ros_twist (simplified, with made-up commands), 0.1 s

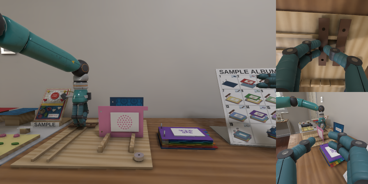R 637 -15 213, -21 98 0, 98 21 0, 26, tips 0 -22 146, 12 21 147, -12 21 147. L 501 585 33, 1 0 -100, 83 56 1, 4, tips 0 11 144, 12 -10 145, -12 -10 145. Base. Head 36 4. Camera 172 53 212, 81 58 -8, 58 -81 0

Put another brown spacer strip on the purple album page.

right_twist: {linear: {x: 0.000, y: 0.000, z: 0.000}, angular: {x: 0.00, y: 0.00, z: 0.00}}
right_gripper: {position: 0.027}
right_thumb: {thumb_x: 0.000, thumb_y: 0.000, thumb_z: 0.000}
right_index: {index_x: 0.000, index_y: 0.000, index_z: 0.000}
right_middle: {middle_x: 0.000, middle_y: 0.000, middle_z: 0.000}
left_twist: {linear: {x: -0.001, y: -0.001, z: 0.014}, angular: {x: 0.00, y: 0.00, z: 0.00}}
left_gripper: {position: 0.000}
left_thumb: {thumb_x: 0.000, thumb_y: -0.011, thumb_z: 0.001}
left_index: {index_x: 0.000, index_y: 0.027, index_z: 0.002}
left_middle: {middle_x: 0.000, middle_y: 0.017, middle_z: -0.006}
cmd_vel: {linear: {x: 0.000, y: 0.000}, angular: {z: 0.00}}
head: {pan: 0.00, tilt: 0.00}
